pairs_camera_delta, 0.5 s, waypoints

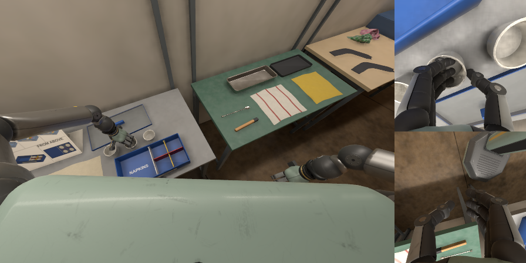R 405 237 647, -14 50 85, -94 20 -27, 21, tips 0 -20 144, 23 19 146, 0 19 146, -23 19 147. L -451 71 850, 1 47 88, -100 -8 5, 20, tips 0 20 145, 23 -18 147, 0 -17 147, -23 -19 146. Base. Camera 823, 0 -47 -88

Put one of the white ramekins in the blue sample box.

R: position x=+0 y=+0 z=+0 rotation rx=+0.0 ry=-0.1 rz=+0.0 grip=+1 thumb thumb_x=+0 thumb_y=+0 thumb_z=+0 index index_x=+0 index_y=-1 index_z=+0 middle middle_x=+0 middle_y=+0 middle_z=+0 ring ring_x=+0 ring_y=+0 ring_z=+0 | L: position x=+0 y=+0 z=+0 grip=-12 thumb thumb_x=+0 thumb_y=-2 thumb_z=+0 index index_x=+0 index_y=+5 index_z=+0 middle middle_x=+0 middle_y=+9 middle_z=+0 ring ring_x=+0 ring_y=+5 ring_z=+0 | base forward=+0 left=+0 turn_left=+0.0
